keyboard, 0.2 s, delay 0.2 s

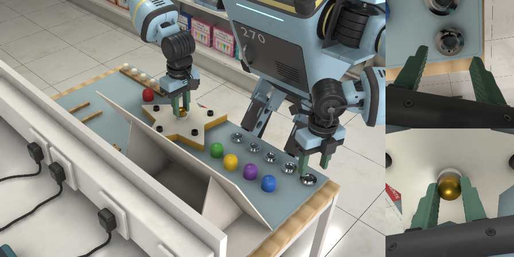R -42 741 1018, 1 100 -1, -76 0 -65, 27. L 295 745 772, 0 100 -1, 92 0 38, 54. Base. Camera 809, -1 62 78, 100 1 0

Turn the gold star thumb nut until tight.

R> e26 x5
